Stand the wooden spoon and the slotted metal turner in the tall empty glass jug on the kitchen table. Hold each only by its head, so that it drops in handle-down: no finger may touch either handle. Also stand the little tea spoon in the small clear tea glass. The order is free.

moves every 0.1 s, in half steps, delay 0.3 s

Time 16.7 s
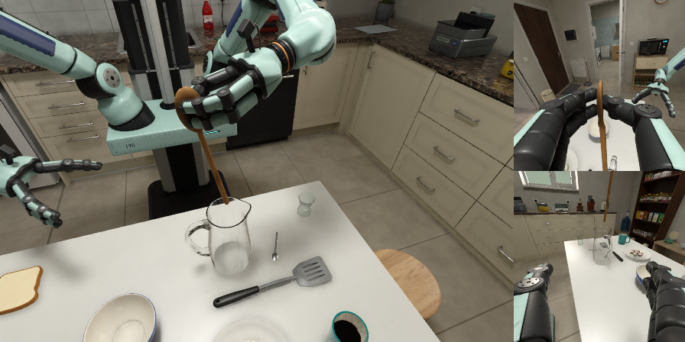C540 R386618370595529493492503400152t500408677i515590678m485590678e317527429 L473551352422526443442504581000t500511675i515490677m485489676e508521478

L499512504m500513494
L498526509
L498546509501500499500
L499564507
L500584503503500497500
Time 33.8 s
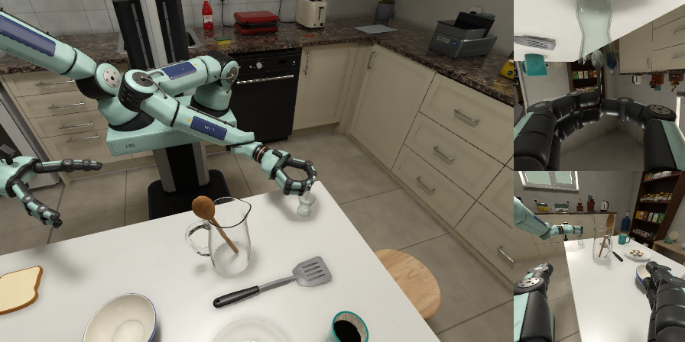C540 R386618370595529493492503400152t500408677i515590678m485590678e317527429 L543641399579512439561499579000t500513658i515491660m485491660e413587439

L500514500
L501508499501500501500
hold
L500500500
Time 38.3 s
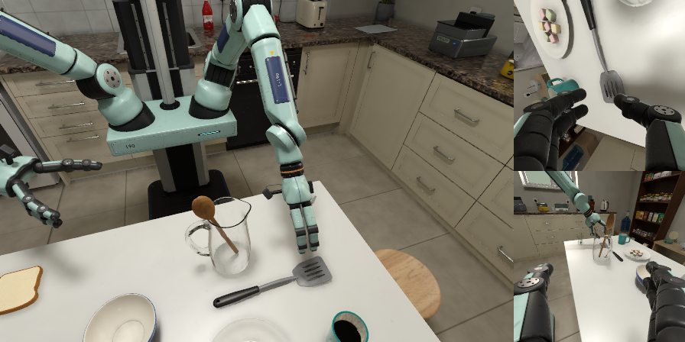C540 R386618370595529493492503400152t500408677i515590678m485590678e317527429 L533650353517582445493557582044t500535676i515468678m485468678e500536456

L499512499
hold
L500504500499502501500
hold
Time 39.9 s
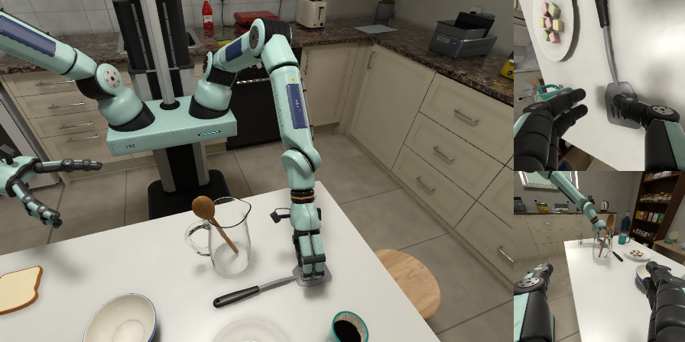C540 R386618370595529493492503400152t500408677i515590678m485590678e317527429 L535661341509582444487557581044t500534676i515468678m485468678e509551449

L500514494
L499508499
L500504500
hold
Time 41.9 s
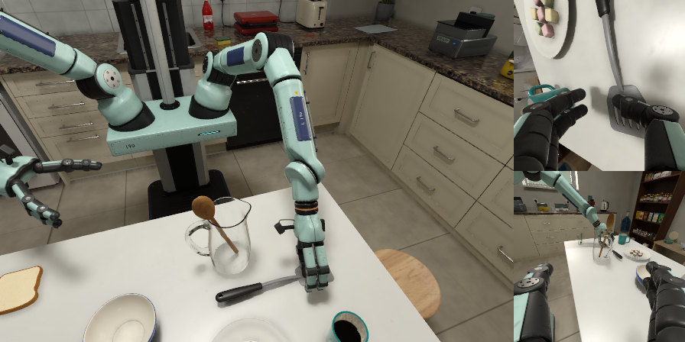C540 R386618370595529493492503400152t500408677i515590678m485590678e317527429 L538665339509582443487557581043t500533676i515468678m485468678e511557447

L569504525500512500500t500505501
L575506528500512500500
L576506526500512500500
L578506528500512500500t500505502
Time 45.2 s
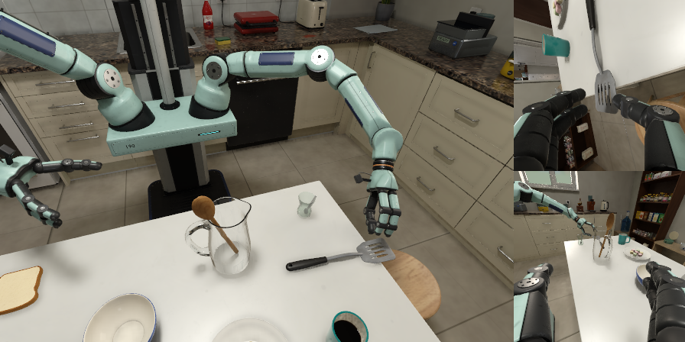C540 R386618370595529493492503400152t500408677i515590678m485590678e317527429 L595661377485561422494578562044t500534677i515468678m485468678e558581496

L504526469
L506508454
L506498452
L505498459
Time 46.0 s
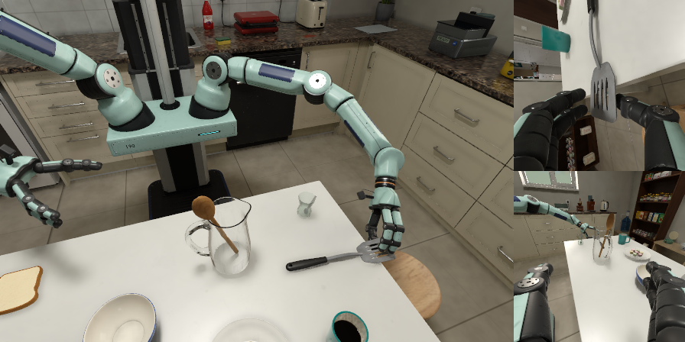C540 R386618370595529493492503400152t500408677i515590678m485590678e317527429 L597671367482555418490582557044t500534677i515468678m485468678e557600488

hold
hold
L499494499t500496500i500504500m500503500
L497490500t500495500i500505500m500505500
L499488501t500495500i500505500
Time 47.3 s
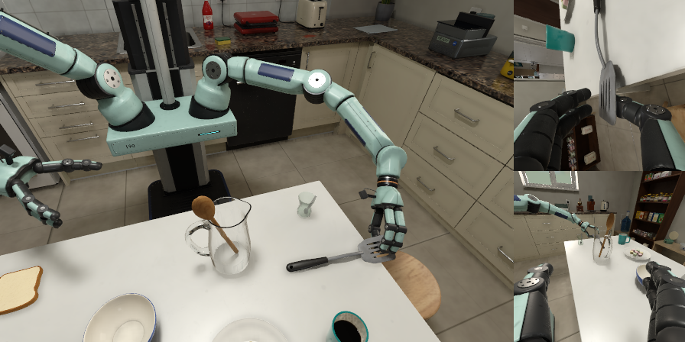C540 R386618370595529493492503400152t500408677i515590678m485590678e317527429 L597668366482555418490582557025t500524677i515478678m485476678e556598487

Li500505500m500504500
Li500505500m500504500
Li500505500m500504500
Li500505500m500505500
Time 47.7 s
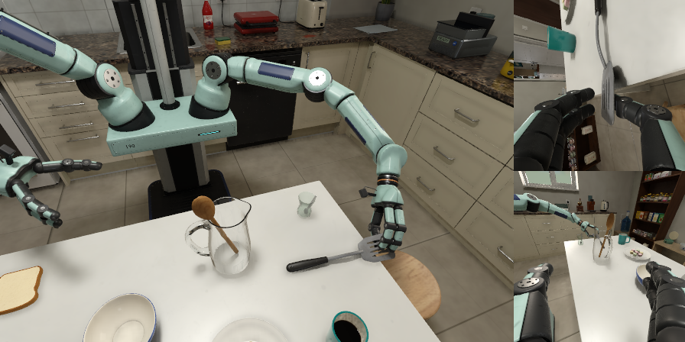C540 R386618370595529493492503400152t500408677i515590678m485590678e317527429 L597666366482555418490582557021t500526677i515483678m485481678e556597487

Li500505500m500505500
Li500504500m500505500
Lm500505500
Lt500498500m500500499
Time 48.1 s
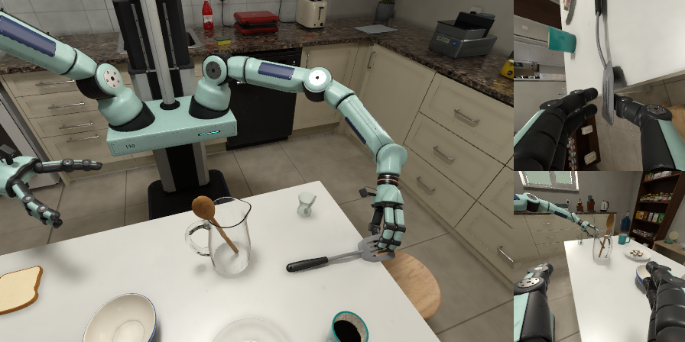C540 R386618370595529493492503400152t500408677i515590678m485590678e317527429 L597666366482555418490582557015t500526677i515490678m485487678e556597488

Lt500493498i500504498m500502499
Lt500486495i500509495m500507496
Lt500481492i500514493m500513494
Lt500484493i500512494m500512494
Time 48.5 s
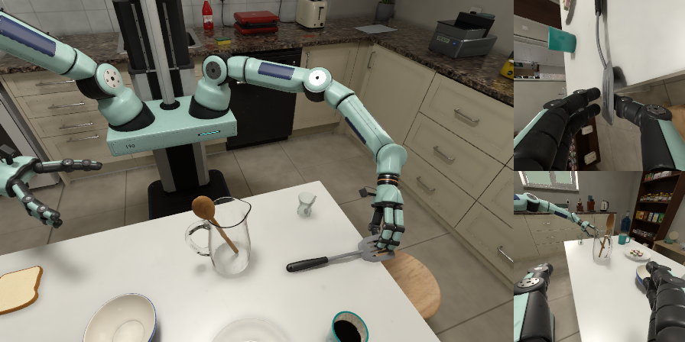C540 R386618370595529493492503400152t500408677i515590678m485590678e317527429 L597666366482555418490582557010t500525677i515493678m485491677e556597488

Lt500485494i500512495m500512495
hold
hold
L500484500500500497500i500512494
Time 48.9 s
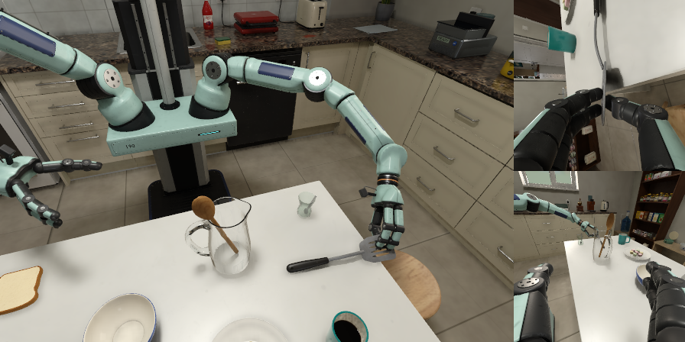C540 R386618370595529493492503400152t500408677i515590678m485590678e317527429 L597666366482555418490582557000t500516674i515498676m485495676e556597488

L500466497500502494500
L495440493501504490500
L491420489501504484500
L488402486502504477500
L484392485502506474500
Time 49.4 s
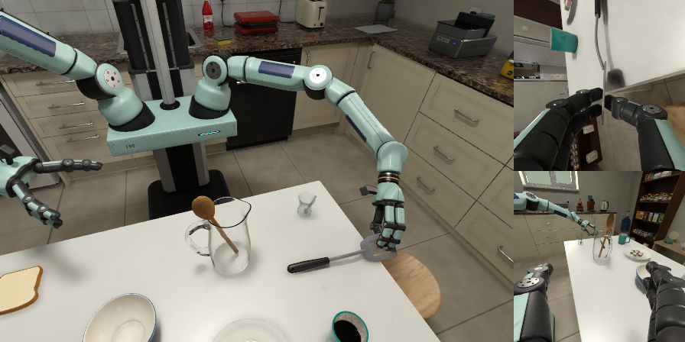C540 R386618370595529493492503400152t500408677i515590678m485590678e317527429 L597662366483555418493582557000t500517674i515499676m485495676e556591488

L477388481502508472500
L471390481502508472500
L467392483502508472500
L464394483502508472500
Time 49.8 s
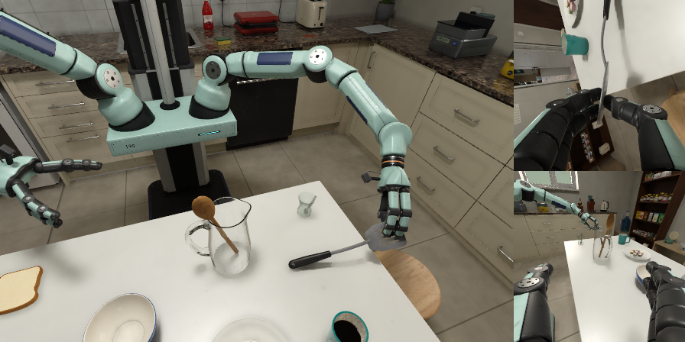C540 R386618370595529493492503400152t500408677i515590678m485590678e317527429 L595644363489558419507582557000t500517674i515499676m485495676e555577490

L458396483503508470500
L454398485504506471500
L448398485502506472500
L444400484502508472500
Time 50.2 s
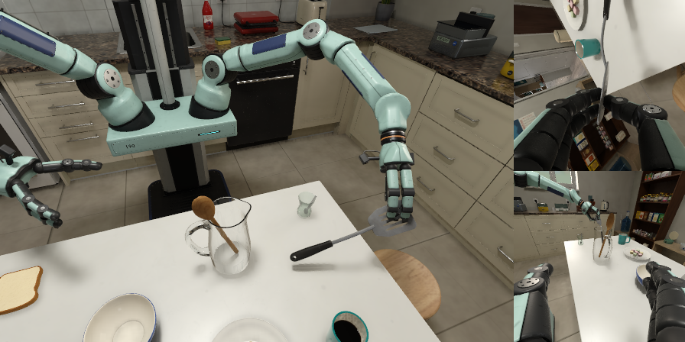C540 R386618370595529493492503400152t500408677i515590678m485590678e317527429 L588621360497560420528577557000t500517674i515499676m485495676e548557491

L440406486503508470500
L434408486503506470500
L430410488502506472500
L427414488502508472500
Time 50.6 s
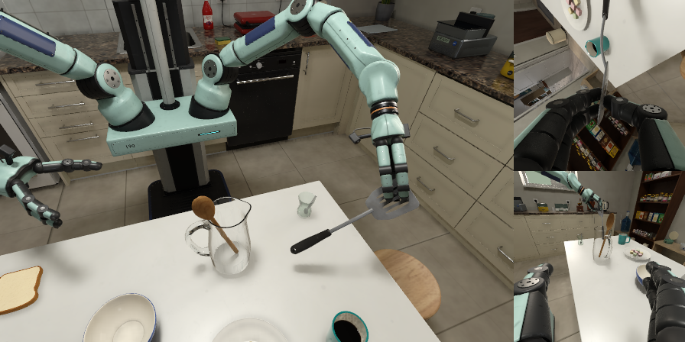C540 R386618370595529493492503400152t500408677i515590678m485590678e317527429 L578600356506561421547569556000t500517674i515499676m485495676e537540491

L426420489503508470500
L422424491503506470500e435448506
L419426491502506472500e445458510
L418432492502506472500e452466511
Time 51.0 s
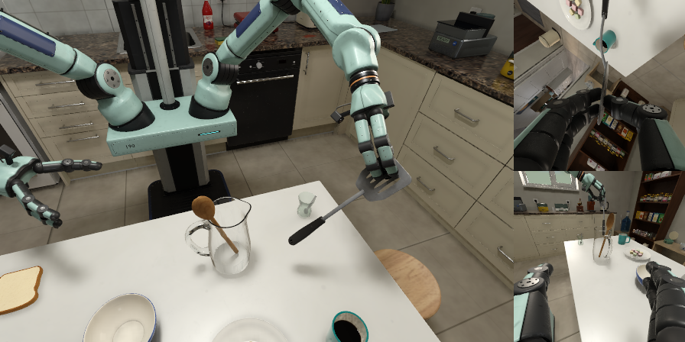C540 R386618370595529493492503400152t500408677i515590678m485590678e317527429 L563581354515559421563556554000t500517674i515499676m485495676e523525491

L415440492502506472500e451468509
L412444493502506472500
L408442494502508472500
L405444497502506472500
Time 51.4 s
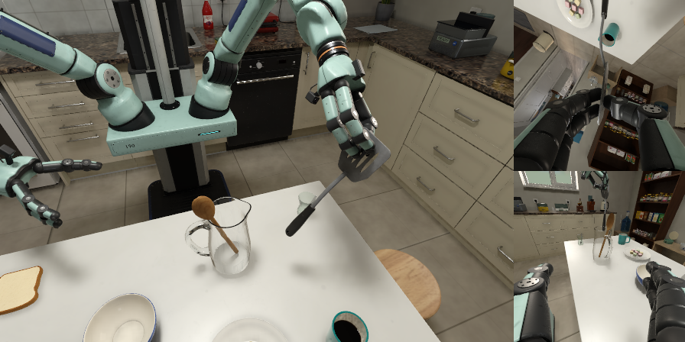C540 R386618370595529493492503400152t500408677i515590678m485590678e317527429 L544564352525555420578538550000t500516674i515499676m485495676e508514494

L407440501503504476500
L410436507502504483500
L413434515501502490500
L410438521
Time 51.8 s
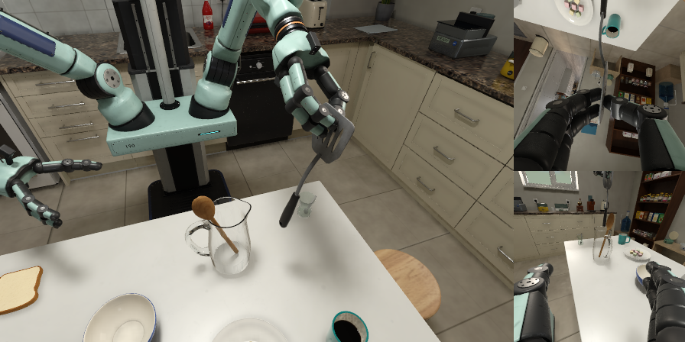C540 R386618370595529493492503400152t500408677i515590678m485590678e317527429 L525552351532550419586521547000t500516674i515499676m485495676e497508495

L409454522
L412482522
L430504517
L454514512
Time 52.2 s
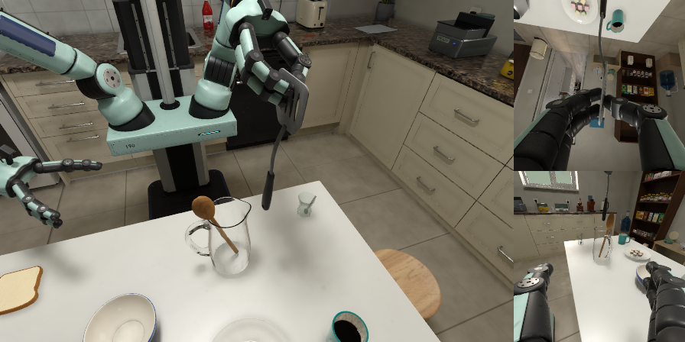C540 R386618370595529493492503400152t500408677i515590678m485590678e317527429 L506539354534548419588515545000t500516674i515499676m485495676e491505499

L476512505
hold
L500502500
Lt500485494i500513494m500512495
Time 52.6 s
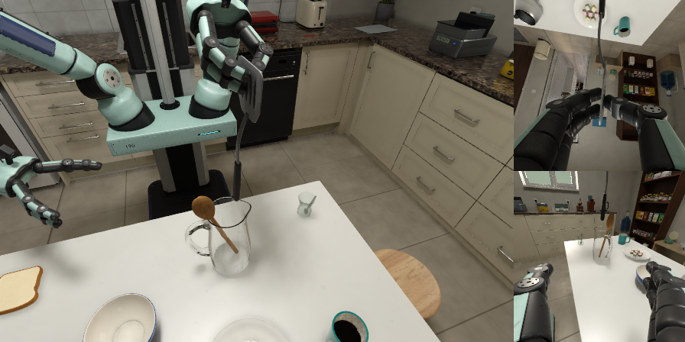C540 R386618370595529493492503400152t500408677i515590678m485590678e317527429 L494539358534549419588515546000t500516674i515499676m485495676e489504500

hold
L494504503
L486512506i500514493m500513494
L483532509500500503500
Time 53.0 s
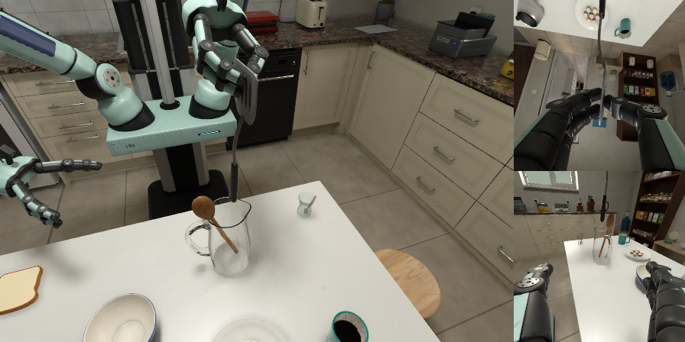C540 R386618370595529493492503400152t500408677i515590678m485590678e317527429 L493540358534549419588515546000t500516674i515499676m485495676e488504500

L483554509499500504500
L492576509500500506500
L500592508499500507500
L506602508499500507500
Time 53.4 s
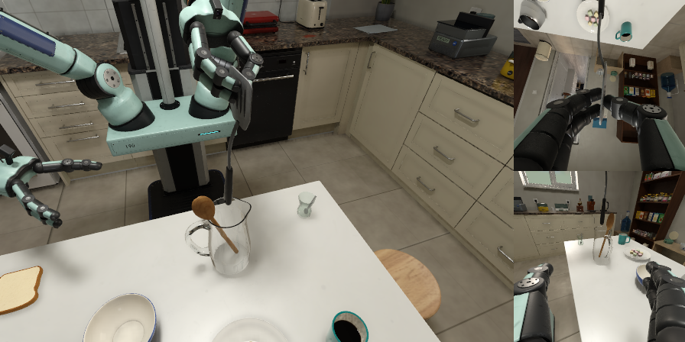C540 R386618370595529493492503400152t500408677i515590678m485590678e317527429 L490545359533549419587516546000t500517675i515499676m485496676e488504501

L506604508500500506500
L507602507500498506500
L507598507499498507500
L506590508
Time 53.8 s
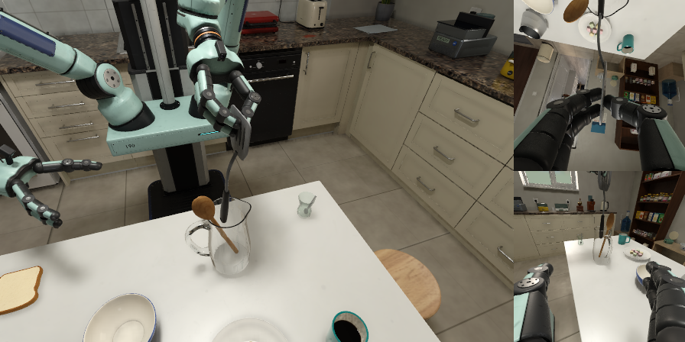C540 R386618370595529493492503400152t500408677i515590678m485590678e317527429 L490564361531550419587520546000t500517675i515499676m485496676e489504500

L506578508500500506500
L505568507
L504558504499500504500
L503548503
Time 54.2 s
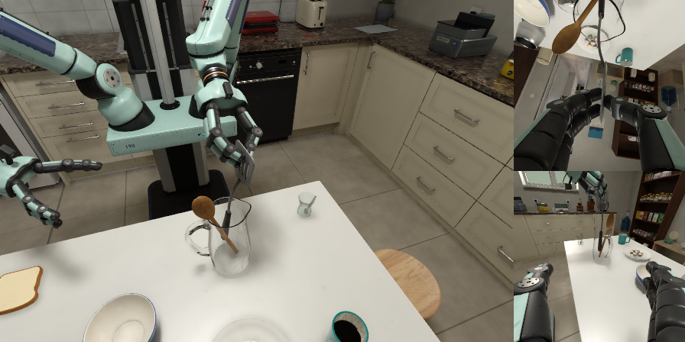C540 R386618370595529493492503400152t500408677i515590678m485590678e317527429 L491586362530551419585524546000t500517675i515499676m485495676e490507493

L503534503500500503500
L500524503
L500514503
L501508501
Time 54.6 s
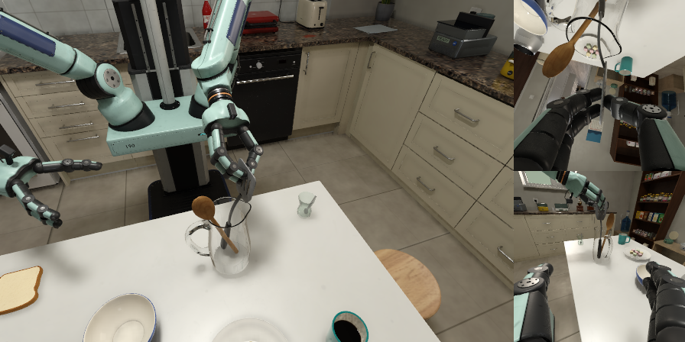C540 R386618370595529493492503400152t500408677i515590678m485590678e317527429 L492596363529551419585526546000t500517675i515499676m485495676e491508489

hold
hold
Lm500512494
Lt500493497i500507497m500506497
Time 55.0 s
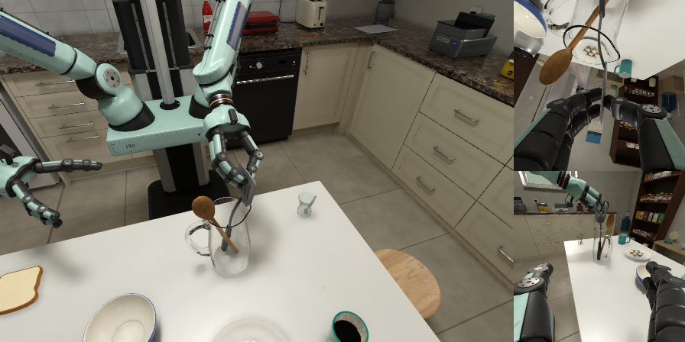C540 R386618370595529493492503400152t500408677i515590678m485590678e317527429 L492599363529551419585526546000t500517675i515499676m485496676e492509487

Lt500501500i500501500m500500501
Li500499500m500499500
hold
Lt500500499i500499499m500499499
Lt500501499i500498499m500499499
Lt500505500i500494500m500495500
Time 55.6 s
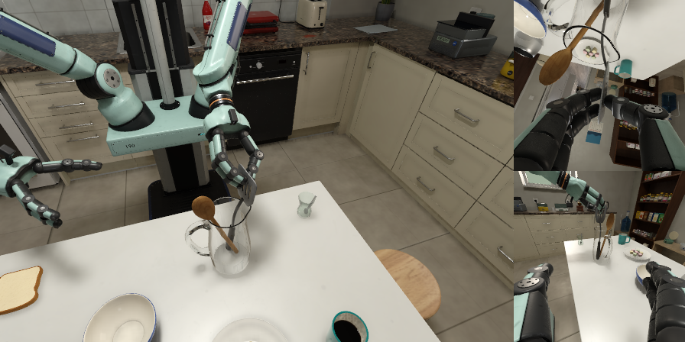C540 R386618370595529493492503400152t500408677i515590678m485590678e317527429 L492599363529551419585526546001t500519675i515498677m485494677e492509487

Lt500507501i500490501m500489500
Lt500506502i500487502m500489501
Lt500503501i500489501
Lt500500501i500493501
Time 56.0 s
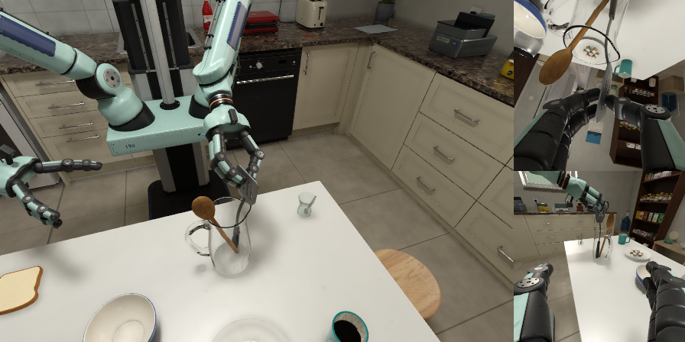C540 R386618370595529493492503400152t500408677i515590678m485590678e317527429 L492599363529551419585526546010t500523675i515492677m485488677e492509487

Lt500498501m500499501
hold
Lt500497500
Lt500499500i500498500m500498500
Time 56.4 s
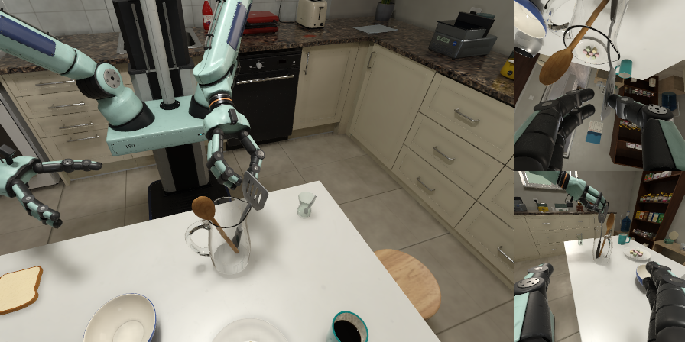C540 R386618370595529493492503400152t500408677i515590678m485590678e317527429 L492599363528551419585526546021t500525677i515482678m485481678e492509487

L497498506t500503500i500494500m500495500
L495494514t500507500i500491500m500491500
L487484529t500510500i500489500m500489500
L481476542t500511500i500489500m500489500
L473468551504500501500t500511500i500488500m500489500
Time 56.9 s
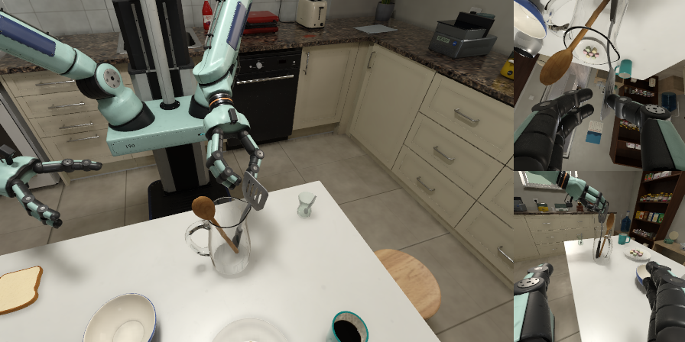C540 R386618370595529493492503400152t500408677i515590678m485590678e317527429 L492599364528551419585526546025t500525677i515478678m485478678e492509488

L466462553510498504500t500509500i500490500m500490500
L463458550516498506500e498482558
L461456546519500506500e508490551
L458454540519500506500e512494541
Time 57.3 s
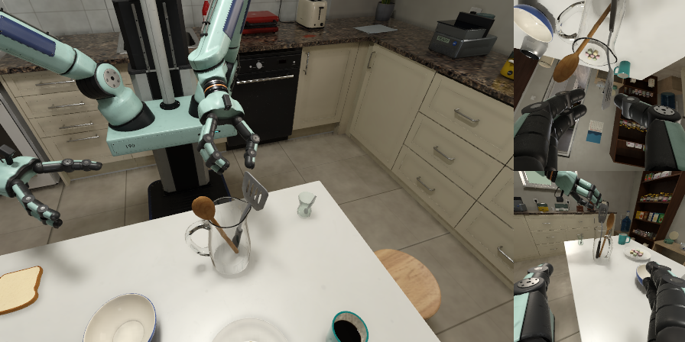C540 R386618370595529493492503400152t500408677i515590678m485590678e317527429 L486592374528554420584526547054t500540677i515463678m485463678e491505499

L451450539520500508500e506496532
L444444538524500509500
L442444534524500509500
L445448525520500508500
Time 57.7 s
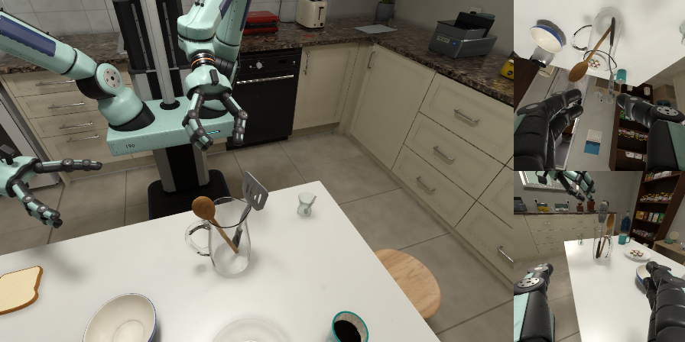C540 R386618370595529493492503400152t500408677i515590678m485590678e317527429 L479584383526563427583524550060t500542677i515460678m485460678e492503507

L454460518516500506500
L469474510512500505500
L482486505
hold
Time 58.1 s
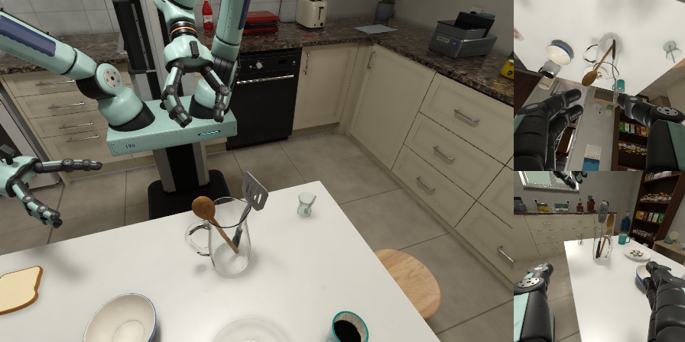C540 R386618370595529493492503400152t500408677i515590678m485590678e317527429 L467573390522574437582521553060t500542677i515460678m485460678e491502511

L500498500
hold
hold
hold
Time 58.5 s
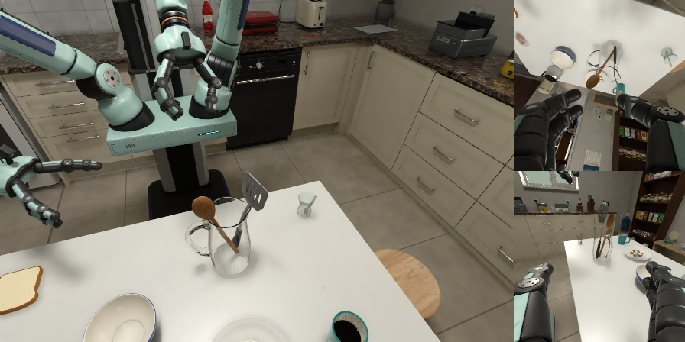C540 R386618370595529493492503400152t500408677i515590678m485590678e317527429 L464571391521577440582520554060t500542677i515460678m485460678e490502510

hold
hold
hold
hold
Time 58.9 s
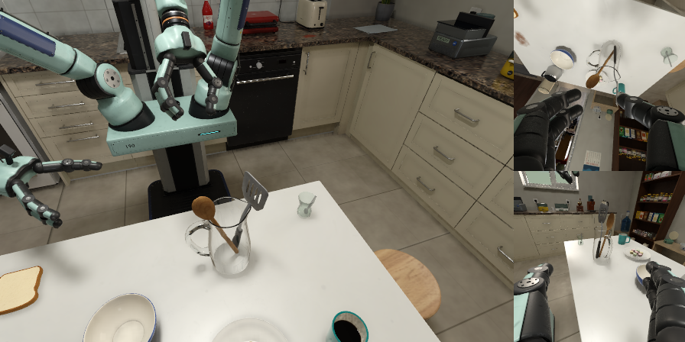C540 R386618370595529493492503400152t500408677i515590678m485590678e317527429 L464570391521577440582520554060t500542677i515460678m485460678e490502510

hold
hold
hold
hold
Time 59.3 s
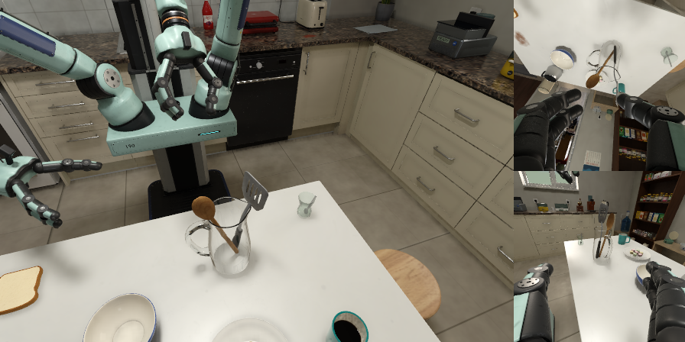C540 R386618370595529493492503400152t500408677i515590678m485590678e317527429 L464570391521577440582520554060t500542677i515460678m485460678e490502510

done
